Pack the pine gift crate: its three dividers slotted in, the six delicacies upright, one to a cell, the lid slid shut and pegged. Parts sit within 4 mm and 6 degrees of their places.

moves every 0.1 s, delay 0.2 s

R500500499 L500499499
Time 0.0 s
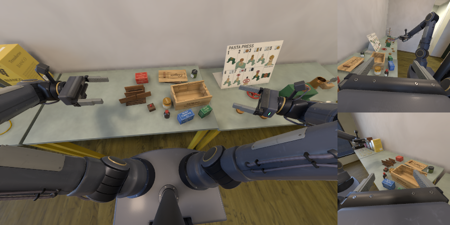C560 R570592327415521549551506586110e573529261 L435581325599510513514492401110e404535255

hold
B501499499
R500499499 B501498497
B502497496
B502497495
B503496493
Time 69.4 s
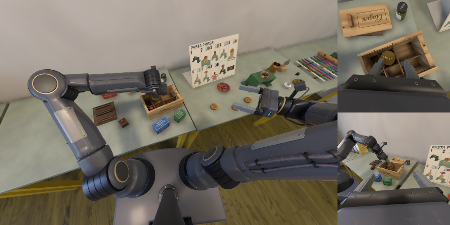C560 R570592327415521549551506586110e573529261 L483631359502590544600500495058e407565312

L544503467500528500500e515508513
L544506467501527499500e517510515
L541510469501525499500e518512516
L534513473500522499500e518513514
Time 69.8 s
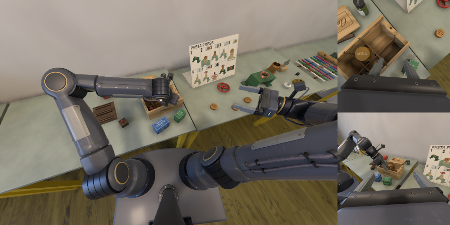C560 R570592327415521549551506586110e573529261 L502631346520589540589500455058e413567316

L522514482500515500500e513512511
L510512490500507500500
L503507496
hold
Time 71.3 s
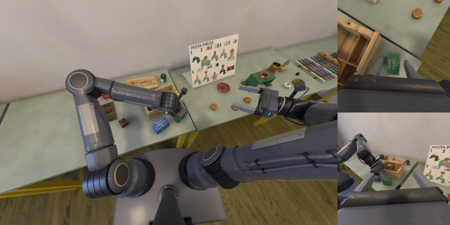C560 R570592327415521549551506586110e573529261 L515643336532589532572500430058e421575324

hold
L499500499
L499500499500500500479
hold
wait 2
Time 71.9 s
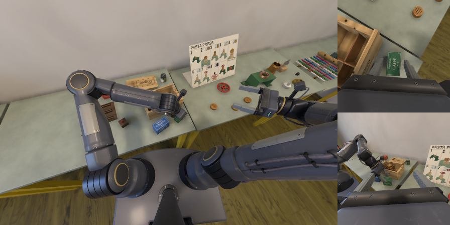C560 R570592327415521549551506586110e573529261 L515645336532589532572499430058e420576324

hold
hold
L500499499500500500497
hold
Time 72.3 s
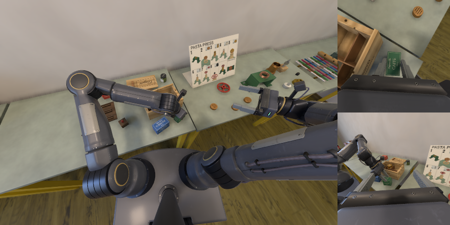C560 R570592327415521549551506586110e573529261 L515645336532589532572499430039e420576324

hold
L499499499
hold
L499498499
L499492499
L499484499
L497472500501498500500e496488493
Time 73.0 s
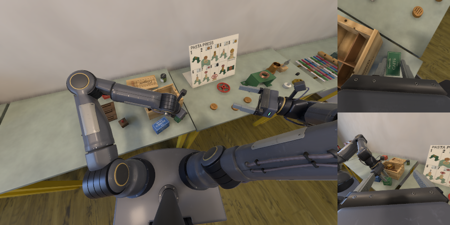C560 R570592327415521549551506586110e573529261 L515645336532589532572499430039e420576324

L494460502501496500500e494483489
L487454505500492500500e490478484
L480454508500488500500e488476480
L471460513500481500500e485477477
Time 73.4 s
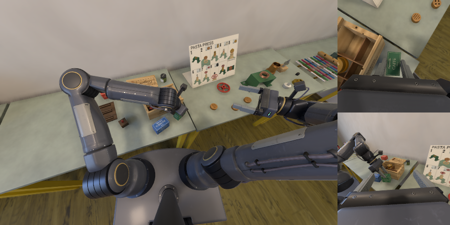C560 R570592327415521549551506586110e573529261 L514633337531589534574500432039e418571321

L463470516500475500500e485479477
L458481518500472500500
L456489519500471500500
L455497519500470501500
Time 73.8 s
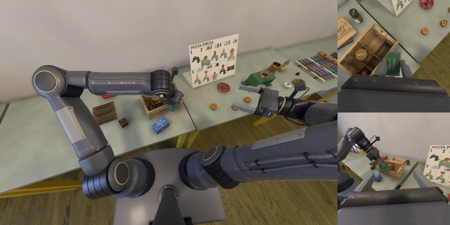C560 R570592327415521549551506586110e573529261 L502616342521589541589500455039e412561311

L455500518500471501500e491492486
L455502518500471500500e492495489
L456504518501471500500e493496491
L458507516501473500500e496498494
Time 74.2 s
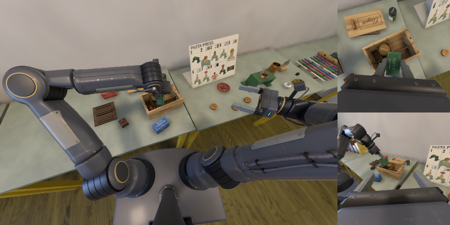C560 R570592327415521549551506586110e573529261 L481614351499589545600500503039e406555302

L462510514500475500500e497501497
L474512509500483500500e499503501
L488512503500492501500
L495507500
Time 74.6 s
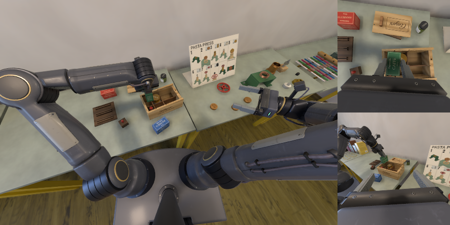C560 R570592327415521549551506586110e573529261 L464618358482589542591499541039e404555300

hold
L500499499
hold
hold
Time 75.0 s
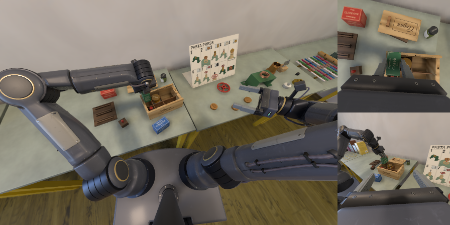C560 R570592327415521549551506586110e573529261 L462621359480589541590500544039e404555301

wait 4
L500503499500499500500
L500507498
L500512498
L499515499
L500517499
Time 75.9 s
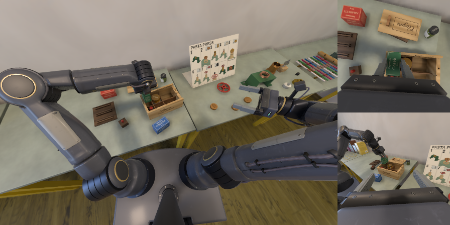C560 R570592327415521549551506586110e573529261 L462622359479589541589500545039e405556302

L500519499
L500520499
L499518499e498510508
L499512499
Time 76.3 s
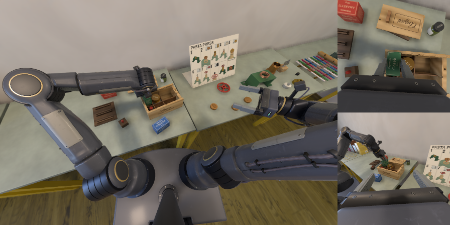C560 R570592327415521549551506586110e573529261 L462630359479589541589500545039e405558304

L500507499
L500503499
hold
hold
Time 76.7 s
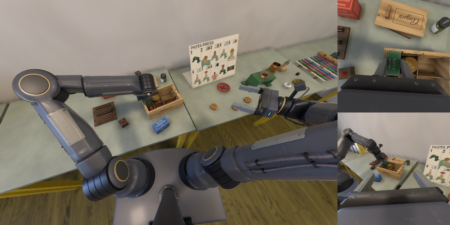C560 R570592327415521549551506586110e573529261 L462636359479589541589500545039e405561307

hold
L500499499500500499506
hold
hold
hold
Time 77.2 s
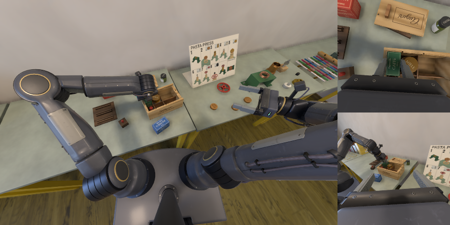C560 R570592327415521549551506586110e573529261 L462637359480589540589500545040e404561307

hold
hold
L498493499
L494486501
L480485506501500500500
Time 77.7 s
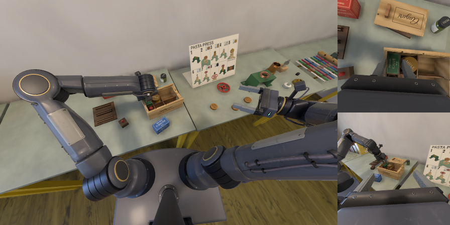C560 R570592327415521549551506586110e573529261 L462636359480589540589500545045e404561307

L465487511501501500540
L456492514501501500540e475500477
L452496516501501501540e475503478
L450500517500501501540e478504479
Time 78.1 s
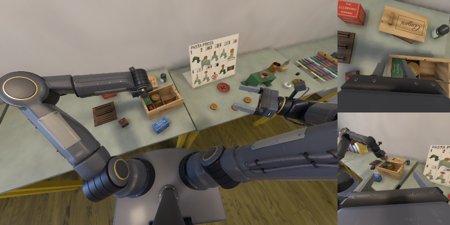C560 R570592327415521549551506586110e573529261 L454631362480589541590499544045e400558300

L451502517500502500540e480505481
L450502517501501500540e480507482
L451502516501501501538e483508485
L451503516501501501500e485510488
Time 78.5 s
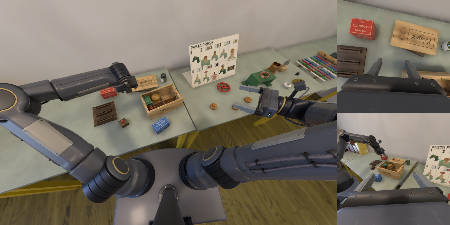C560 R570592327415521549551506586110e573529261 L432631369481589542591500542072e390560291

L450503517501501500500
L451504517501501500500
L453506516501501500500
L456509515501501501500
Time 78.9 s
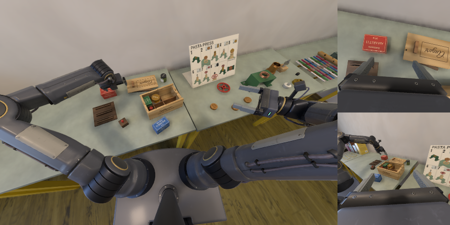C560 R570592327415521549551506586110e573529261 L411632377481588543591500541110e383565285

L461512513501501501500
L473513508e491517501
L486512504e494513502
L496507501
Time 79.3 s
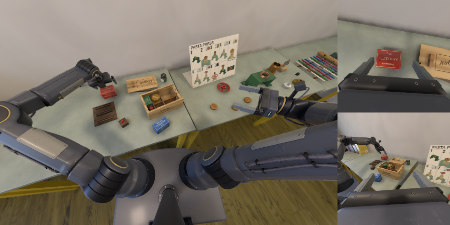C560 R570592327415521549551506586110e573529261 L392636383481588544592500539110e378571284

hold
hold
hold
hold
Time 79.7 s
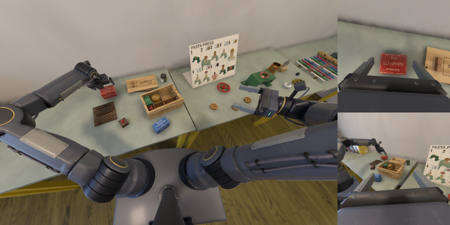C560 R570592327415521549551506586110e573529261 L388640385481588544592500539110e377574285

L500499499
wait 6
L501499499
hold
hold
hold
L500504499
L501510499
L501513499
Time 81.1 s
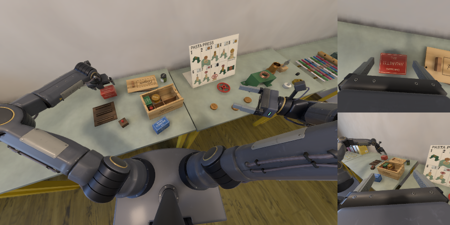C560 R570592327415521549551506586110e573529261 L388640385481588545592500539110e377574285

L501512499
L500508498500501500500
L500504498
hold
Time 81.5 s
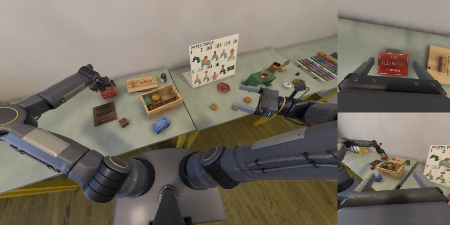C560 R570592327415522549551506586110e573529261 L388646384481588544592500539110e376576286

hold
L500499500500500500479
hold
hold
L501499499
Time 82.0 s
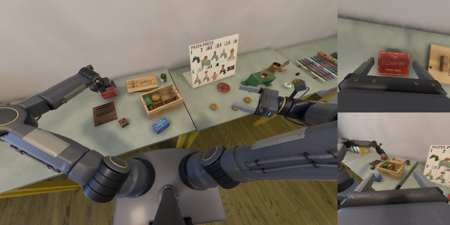C560 R570592327415521549551506586110e573529261 L388646384482588544592500539110e376576286

hold
hold
hold
L500499499500500500496
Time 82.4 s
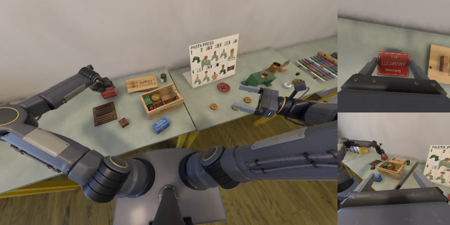C560 R570592327415521549551506586110e573529261 L388646384482588544592500539092e376576286

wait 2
L500492499
L502484499
L507471498
L515461497
L531460496501499500500e512480502
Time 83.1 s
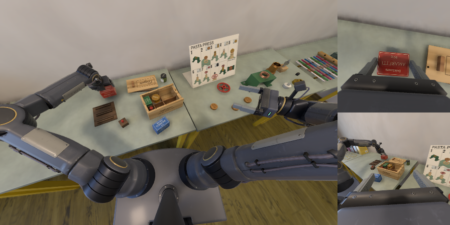C560 R570592327415522549551506586110e573529261 L389642384482588544592500539092e377575285

L546466495e515482507
L555476494500499500500e518484512
L559484493e520487517
L559490493500499500500e520490520
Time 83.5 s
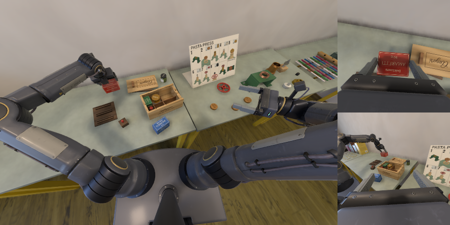C560 R570592327415522549551506586110e573529261 L404627383481587545592500540092e382567286

L559492493500499500500e522493523
L560493493500499500500e525495525
L561493493500499500500e528496526
L559493493e530497526
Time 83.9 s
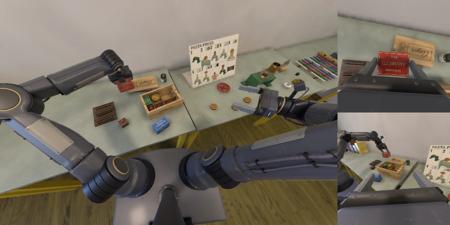C560 R570592327415522549551506586110e573529261 L430623380480588544591500541092e390562294

L559493493500499499500e533499527
L560493493e536500527
L559493493500499500500e540501526
L559494493e543502524
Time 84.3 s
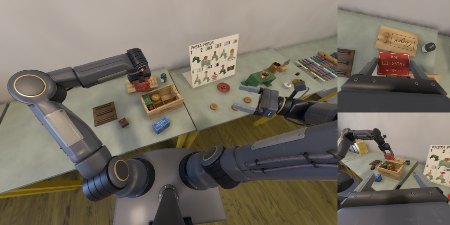C560 R570592327415521549551506586110e573529261 L457620378480588543590500543092e404560305

L560496493e546504522
L554500493501499500500e543505519
L545505494
L529508496
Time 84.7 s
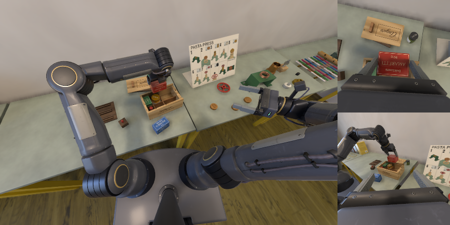C560 R570592327415521549551506586110e572529261 L485619375478588543590500544092e426562318

L513510498500500499500
L504506498
hold
hold
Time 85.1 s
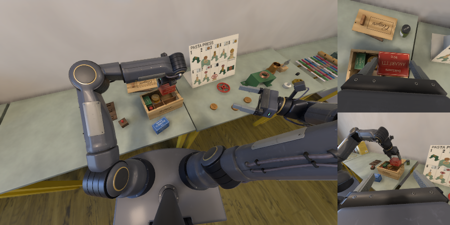C560 R570592327415521549551506586110e573529261 L493622375479588543589500545092e433564321

L499499499
hold
hold
L498499499
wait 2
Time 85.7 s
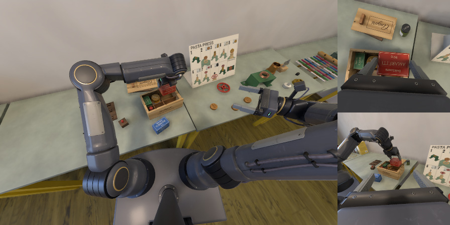C560 R570592327415521549551506586110e573529261 L493623375479588543590500544092e433564321

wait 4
L499502499
L499506498
L499509498
L499511499
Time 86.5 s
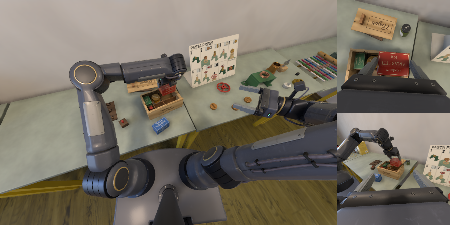C560 R570592327415521549551506586110e573529261 L493624375479588543590500544092e433564321

L499514499
L499517499
L499518499
L499518499
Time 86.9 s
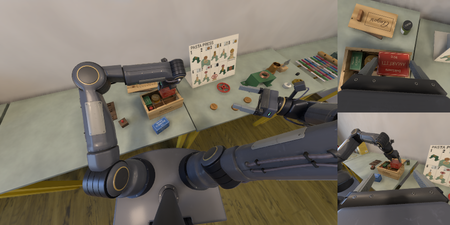C560 R570592327415521549551506586110e573529261 L493629374479588543590500544092e433566322

L499516499
L499513498
L500509498
L500505499
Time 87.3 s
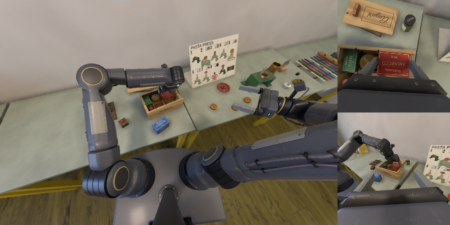C560 R570592327415521549551506586110e573529261 L493637374479588543590500544092e433569324

hold
L499499499
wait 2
L499499499500500500510
L499499499500500500505
hold
L499499499
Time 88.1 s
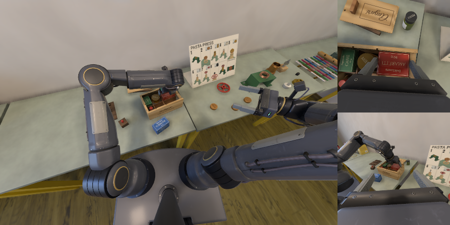C560 R570592327415521549551506586110e573529261 L493640374479588543590500544092e433570325

hold
hold
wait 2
L499493499
L499487501e499499499
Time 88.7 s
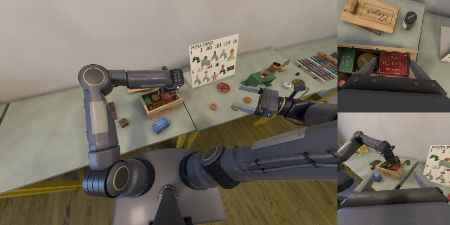C560 R570592327415521549551506586110e573529261 L493640374479588543590500544097e433570325

L498480510500503500500
L496478521500506500465
L494484534501509500500
L492493544501512500500
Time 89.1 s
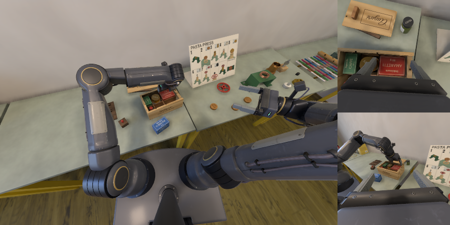C560 R570592327415521549551506586110e573529261 L493633378480588544591500542097e433570324

L492500547501513500500
L492503549501513500500
L492506547502513500500
L492508546502513500500
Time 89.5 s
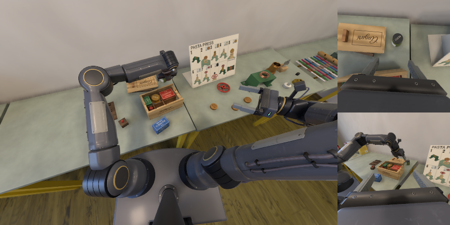C560 R570592327415521549551506586110e573529261 L490631397488587547597500525075e432573325

L493511542502512500500
L495514535502510500500
L497514522501506500500
L499512510501503500500
